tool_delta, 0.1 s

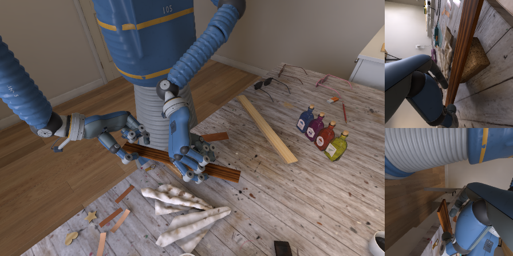R -214 580 529, 74 62 -28, 35 0 94, 32, tips 28 35 182, 29 116 186, 11 70 109, -19 65 97. L 35 582 437, 74 61 -27, 35 0 94, 33, tips 28 -34 183, 29 -116 185, 11 -71 109, -18 -65 98. Camera 623, -3 67 74, 100 4 0

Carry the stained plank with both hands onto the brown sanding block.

R500500500500500500502t500498502i499502502m500500509r500500508 L500500500500500500501t500501502i499499503m500500508r500500507
